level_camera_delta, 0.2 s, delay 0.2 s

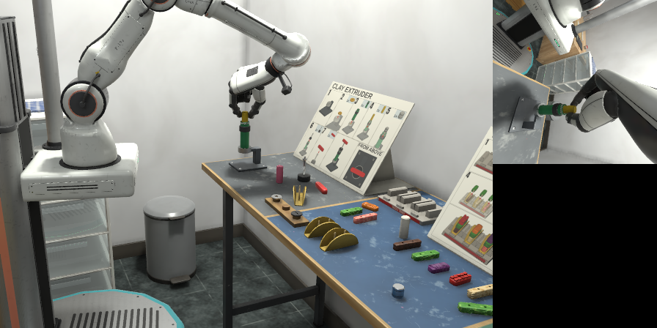R 1 362 1620, -3 83 55, -100 -7 5, 5, tips 22 48 176, 23 84 178, 9 64 89, -14 61 79, -31 60 72. Base. Camera 549, 0 32 95, 100 -1 0

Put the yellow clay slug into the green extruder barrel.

R500506500500500500495t501509498i500492497m500500500r500500500l501500500 B500500500
